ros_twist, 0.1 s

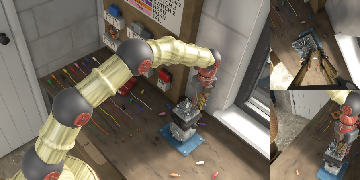R 620 -411 259, 1 0 -100, 57 -82 0, 20. Base. Camera -320 -410 1306, 65 21 -73, 32 -95 2

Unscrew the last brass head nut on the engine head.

twist: {linear: {x: 0.000, y: 0.000, z: 0.000}, angular: {x: 0.01, y: 0.01, z: -1.16}}
gripper: {position: 0.007}
cmd_vel: {linear: {x: 0.000, y: 0.000}, angular: {z: 0.00}}
